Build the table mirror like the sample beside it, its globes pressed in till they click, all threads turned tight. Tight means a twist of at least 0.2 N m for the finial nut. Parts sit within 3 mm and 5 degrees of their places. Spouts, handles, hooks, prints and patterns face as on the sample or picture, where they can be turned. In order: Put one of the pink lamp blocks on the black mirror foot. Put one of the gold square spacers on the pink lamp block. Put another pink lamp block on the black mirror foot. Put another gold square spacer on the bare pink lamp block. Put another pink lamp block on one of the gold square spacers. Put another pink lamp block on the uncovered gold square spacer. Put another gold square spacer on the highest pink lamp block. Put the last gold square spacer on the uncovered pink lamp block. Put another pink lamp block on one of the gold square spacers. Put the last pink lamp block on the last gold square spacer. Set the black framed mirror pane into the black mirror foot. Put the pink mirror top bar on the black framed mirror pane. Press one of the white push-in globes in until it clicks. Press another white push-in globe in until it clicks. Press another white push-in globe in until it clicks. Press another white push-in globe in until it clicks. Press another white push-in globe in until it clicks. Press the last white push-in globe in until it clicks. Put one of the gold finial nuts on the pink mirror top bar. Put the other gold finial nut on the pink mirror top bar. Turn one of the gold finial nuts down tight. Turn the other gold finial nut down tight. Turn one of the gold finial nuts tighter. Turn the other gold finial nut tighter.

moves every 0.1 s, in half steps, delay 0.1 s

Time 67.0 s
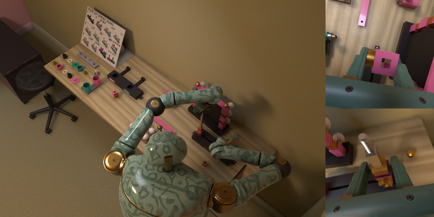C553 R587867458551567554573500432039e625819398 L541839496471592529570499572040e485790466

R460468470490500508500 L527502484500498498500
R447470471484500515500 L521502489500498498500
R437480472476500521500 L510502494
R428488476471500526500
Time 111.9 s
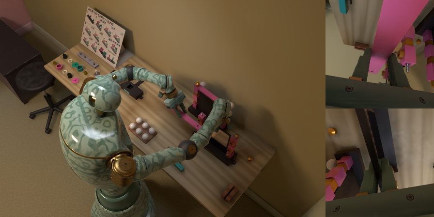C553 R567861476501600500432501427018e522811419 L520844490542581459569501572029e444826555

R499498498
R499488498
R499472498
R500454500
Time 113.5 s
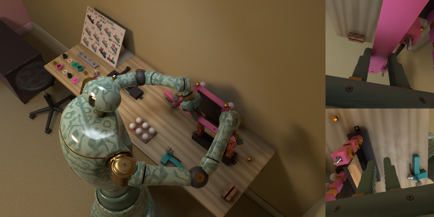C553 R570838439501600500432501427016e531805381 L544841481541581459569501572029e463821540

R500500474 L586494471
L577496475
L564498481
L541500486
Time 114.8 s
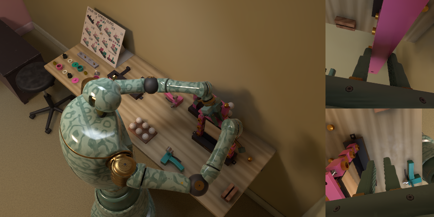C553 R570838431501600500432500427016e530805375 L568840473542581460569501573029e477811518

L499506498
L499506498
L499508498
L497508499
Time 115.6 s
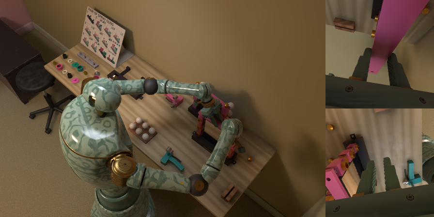C553 R570838431501600500432500427016e530805375 L568843473543581459569500573029e477814518

hold
L499504498
L499510498
L497514499
L498514501
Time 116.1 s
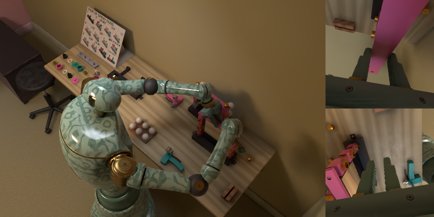C553 R570838431501600500432500427016e530805375 L568845473543581459568500573029e477814518

L498512501
L497508499
L497504499
hold
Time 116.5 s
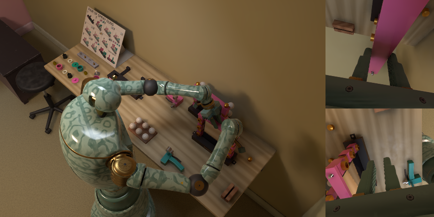C553 R570838431501600500432500427016e530805375 L568847473543581459568501573029e476816518

hold
Re501492497
Re502476492
Re503464486
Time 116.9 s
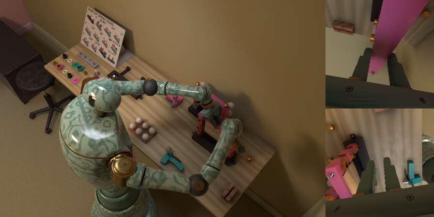C553 R570838432500600500432500427016e530805375 L568847473543581459568501573029e476816518

Re503458486
Re501456487
Re500456488
hold
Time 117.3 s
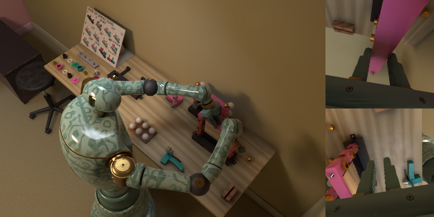C553 R570838431501600500432500427016e530797372 L568847473543581459568501573029e476816518

Re500484500
hold
hold
hold
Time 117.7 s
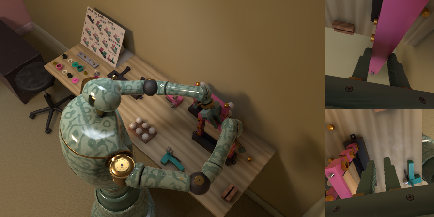C553 R570838431500600500432500427016e530792371 L568847473543581459568500573029e476816518

R500498500 L500500500498500501517
hold
R498498501
R483502511501496502500 L493490504
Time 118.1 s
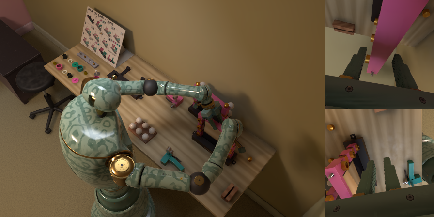C553 R570838431501600500432500427016e530792371 L568848473543581459568501573046e476816518

R460510526502492503500 L487480513
R434516542505488504500 L481472529
R416522554506486506505 L473468543
R404526558507484507500 L468470558
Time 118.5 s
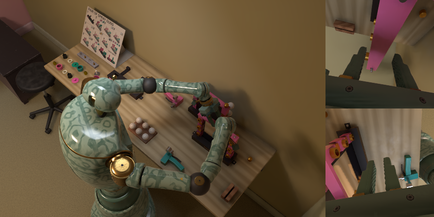C553 R561841438498600502436501423017e530794371 L565844477543580459568501573046e475815522

R401528561506482510508 L467476568500500500500
R402528562508482512500 L471482566
R402528562506482510508 L475488554
R401530561506482510500 L485494533
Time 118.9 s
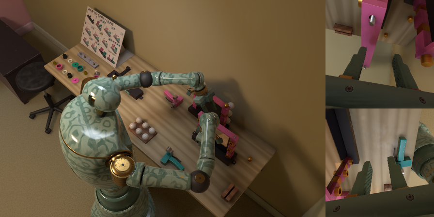C553 R540847451491599506447501415037e531798375 L559839491543580459568501573046e469816533

R403530560506482510508 L494498513
R402532558505482511500
R403530557505482511507
R403532560505482511500
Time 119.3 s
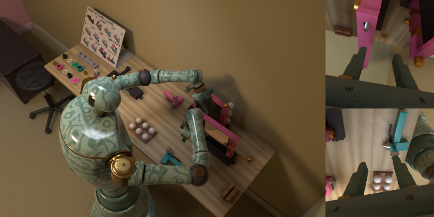C553 R520854463483598508458500409052e531803385 L558839494543581459568501573046e468816536

R403534560505482511500
R403536557505482511500
R405536556505484511500
R405536556505484511500
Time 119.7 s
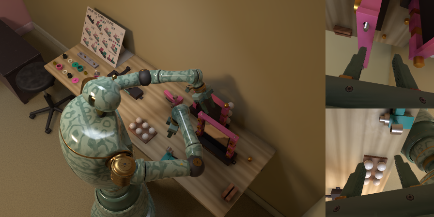C553 R500861475474596508471500404052e528810398 L558839494543581459568501573046e468816536

R405538556505482511503
R405542556505482511500
R407544555504482510500
R408548554502482511500
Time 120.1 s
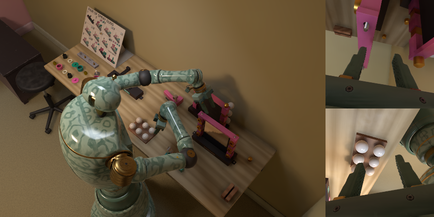C553 R480870487466594506483500401055e522819413 L558839494543581459568501573046e468816536

R409552551502484511500
R415560545502484511500
R423566542502484511500
R438566533502484511500 L499498498
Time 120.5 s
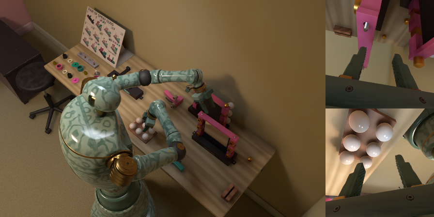C553 R461881497458591502496500400055e509829426 L558839494543581459568501573046e468816536

R455558522503488508500
R476538511502494503500
R492518503
hold
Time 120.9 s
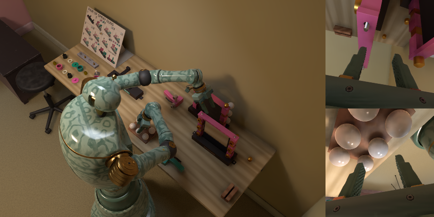C553 R453891502454589499503501400055e498836433 L558838494543581459568501573046e468816536

R502500499500500500500
hold
hold
R497508499
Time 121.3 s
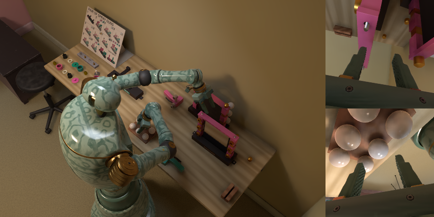C553 R453892502453589499503501400055e498836433 L558838494543581459568501573046e468816536

R496522498
R494534499
R494542499
R493540500
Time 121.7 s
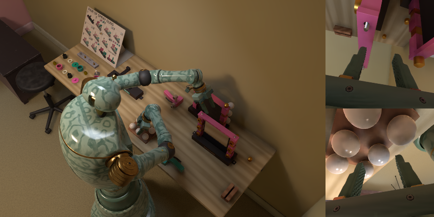C553 R452897502453588499503501400055e496838432 L558839494543581459568501573046e468816536

R494532499
R497520499
hold
hold
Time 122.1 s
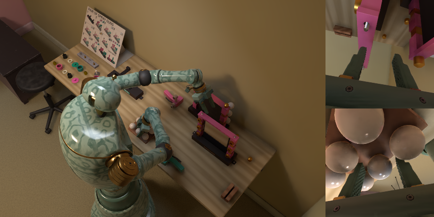C553 R452903502453589499503501400055e493841432 L558839494543581459568501573046e468816536

R497498499500500500460
R499500498500500500460
R500500500500500500490
R500500500500500500490
R500498500500500500490
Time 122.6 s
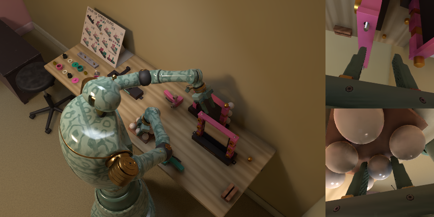C553 R452903502453588499503501400038e493841432 L558838494543581459568501573046e468816536

R500488500
R503470501501500497500
R517452501499494491500
R535440499498490485500
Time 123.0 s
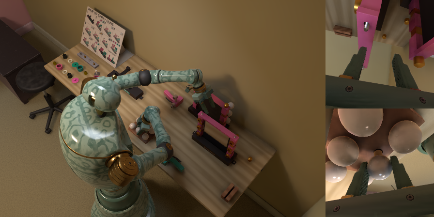C553 R452899502455589499504501400038e494840432 L558839494543581459568501573046e468816536

R557440492498486478500
R575446483498482471500
R586458471498480468500
R593470464498478468500
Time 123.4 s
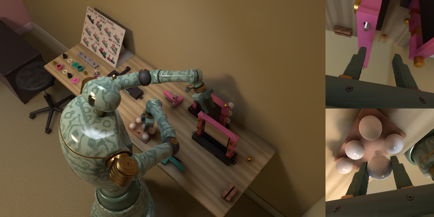C553 R465887499472596494515498401038e502830434 L558839494543580459568501573046e468816536

R596480458500478469500
R597486455501478468500
R598492452503480467500
R596496450502480466500
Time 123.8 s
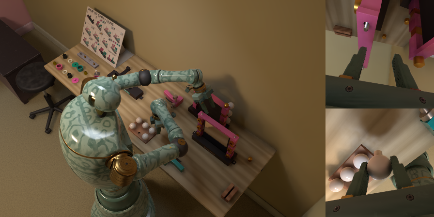C553 R486883491495600493529494404038e512822428 L558839494543580459568501573046e468816536

R595498449505480466500
R594498450506480468500e534498438
R594502450506480468500
R592504451506480468500
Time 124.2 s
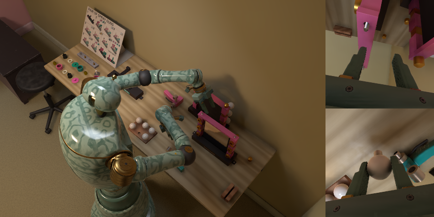C553 R506883480519598498541490409038e520820416 L558839494543580459568501573046e468816536

R594504450507478467500
R592504451510478467500
R590506452511480469500
R590508452511480469500
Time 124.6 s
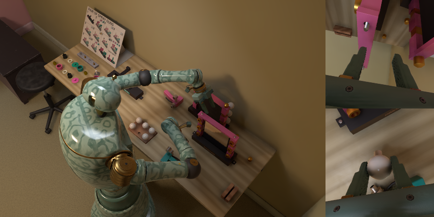C553 R525884470541591508551484416038e525820400 L558838494543580459568501573046e468816536

R590510452511480469500
R589510453514480470500
R590510455517480470500
R588512456517478470500
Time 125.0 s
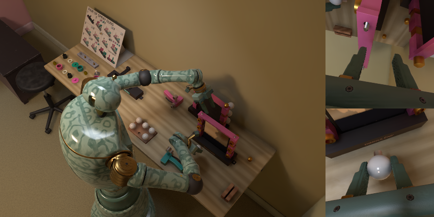C553 R544886460557579523559480422038e526821382 L558839494543580459568501573046e468816536

R588514456517478470500
R587518459517480470500
R585522462518480472500
R584526468519480474500
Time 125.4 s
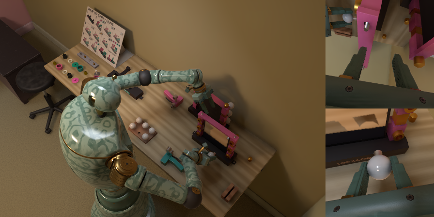C553 R563890452568562541566475429038e524821367 L558838494543581459568501573046e468816536

R572528475518482477500
R555526486514486481500
R532518494510490489500
R512508500
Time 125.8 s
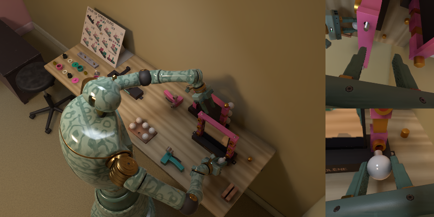C553 R577895447570546555570472434038e520826362 L558839494543581459568501573046e468816536

R501502502502500499500
hold
hold
R502498503 L482504502499506498500
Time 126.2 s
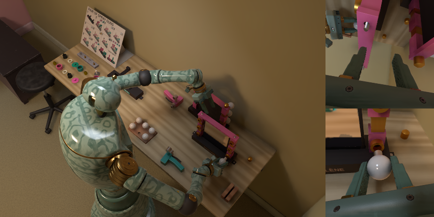C553 R577896447570545556570472434038e519828362 L558839494543581459568501573046e468816536

R504498507 L458512505499516498500
R506496510 L430520509499526498500
R510496512 L410526512499532498500
R513498513 L399530512497538499500
